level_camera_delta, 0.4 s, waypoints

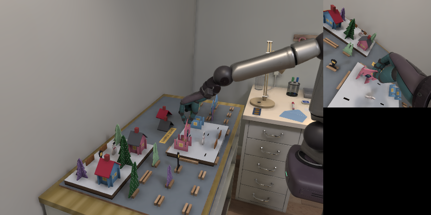R 107 470 961, -5 100 2, -92 -6 39, 0, tips 15 41 124, 24 55 125, 6 55 125, -10 42 56, -22 42 51. Base. Camera 631, 0 39 92, 100 0 0

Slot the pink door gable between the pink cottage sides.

R501503501500500500500t502518493i498491497m500491496r500499501l501499501
